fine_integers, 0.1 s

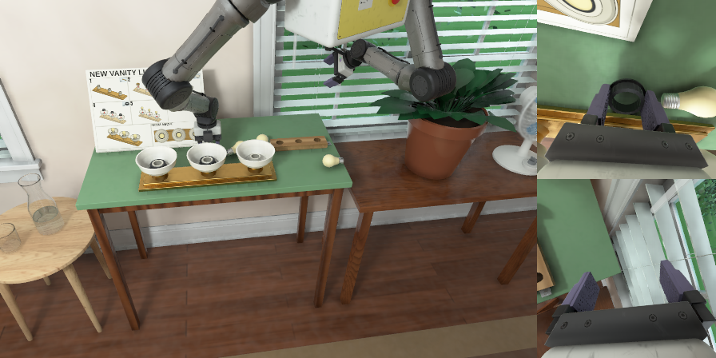R 268 -258 230, 72 19 -67, 64 -56 53, 94. L 353 254 37, 0 0 -100, -51 -86 0, 49. Base. Camera -715 850 874, 60 -50 -63, -63 -78 2
26775,-25801,23002,23329,13420,11560,9400,35301,25422,3738,30286,-8210,-21,4883,0,0,0

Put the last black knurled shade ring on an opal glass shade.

26790,-25753,22991,23330,13417,11561,9400,35109,25367,9138,30391,-7813,-20,3900,1,-3,0
